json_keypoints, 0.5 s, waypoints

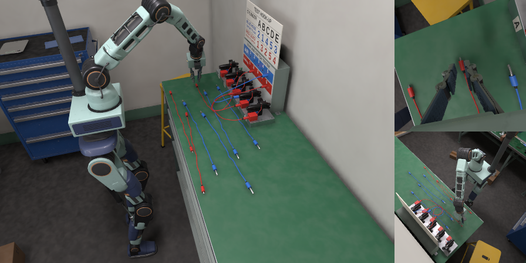R 511 317 920, 2 34 -94, 100 -6 0, 20. Base. Camera 218 -1159 1772, 14 76 -64, 97 -23 -6
{"arm": {"points": [508.8, 276.2, 1032.6, 491.2, 317.9, 919.7, 530.9, 315.7, 919.7]}, "base": [0.0, 0.0, 0.000]}

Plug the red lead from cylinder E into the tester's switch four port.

{"arm": {"points": [512.2, 274.8, 997.0, 493.2, 315.8, 884.1, 532.9, 315.0, 884.1]}, "base": [0.2, 0.0, 0.000]}
